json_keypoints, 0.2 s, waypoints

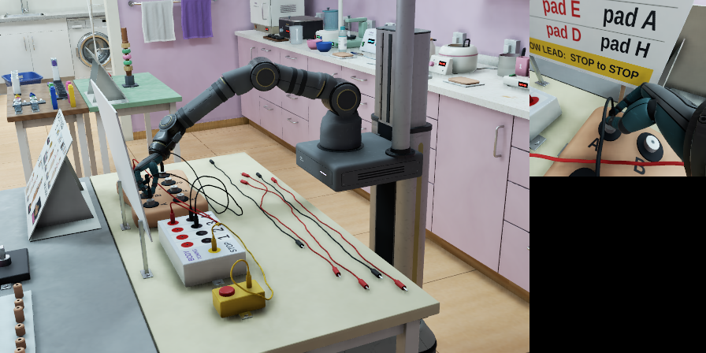R 685 37 852, 1 59 -80, 100 1 2, 0, tips 14 31 104, 14 49 106, 5 38 53. Base. Camera 937 1651 1456, -33 -88 -34, -93 36 -4
{"arm": {"points": [683.9, -34.5, 948.4, 675.3, 36.8, 851.7, 695.3, 37.0, 852.1], "thumb": [14.4, 31.3, 103.7], "index": [13.5, 49.1, 105.5], "middle": [5.5, 38.0, 53.2]}, "base": [0.0, 0.0, 0.000]}

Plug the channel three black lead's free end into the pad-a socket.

{"arm": {"points": [682.7, -33.8, 936.1, 673.7, 37.3, 839.4, 693.7, 37.6, 839.8], "thumb": [16.9, 56.2, 91.7], "index": [18.6, 22.8, 92.1], "middle": [5.4, 37.8, 53.8]}, "base": [0.1, -0.4, 0.001]}
